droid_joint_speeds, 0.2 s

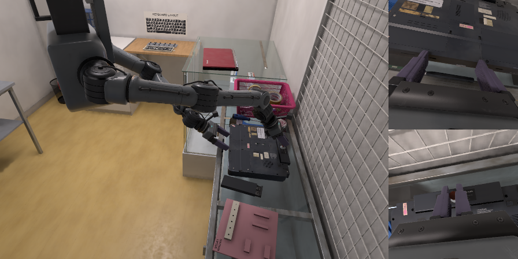R joints 82 27 -106 40 -46 -20 -43, 771 -424 1028, 54 -36 -77, -56 -83 0, 14. L joints 59 -8 -100 66 -3 -45 -95, 553 -261 986, 71 -47 -53, -55 -83 0, 94. Torso joints 545. Base. Camera -7 -1024 1758, 36 71 -60, 90 -43 2

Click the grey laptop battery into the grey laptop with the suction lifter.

[0.00, 0.00, 0.00, 0.02, 0.00, -0.01, 0.01, 1.00, 0.00, 0.00, 0.00, 0.01, 0.00, 0.00, 0.00, 0.00, -0.001, 0.000, 0.000, 0.00]
